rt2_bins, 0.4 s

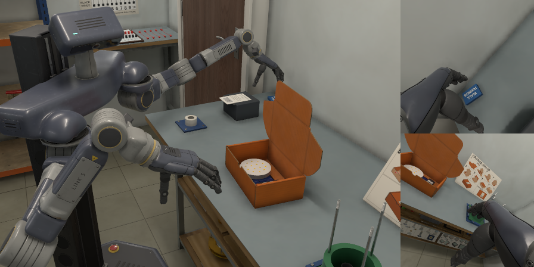R 436 -294 204, 19 10 -98, 85 48 21, 96, tips 15 -12 123, 21 106 124, 4 106 125, -13 107 122, -28 104 102. L 490 692 100, 1 -2 -100, -92 -39 0, 96, tips 15 13 123, 21 -102 125, 4 -107 125, -12 -107 121, -28 -103 103. Base. Camera 659 -975 727, -24 85 -47, 96 28 0

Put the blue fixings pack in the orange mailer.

0 128 128 128 128 128 128 0 128 128 128 128 128 128 128 128 128 128 128 128 128 128 128 136 150 100 128 131 137 0 128 128 128 128 128 128 128 128 128 128 128 128 128 128 128 128 128 128
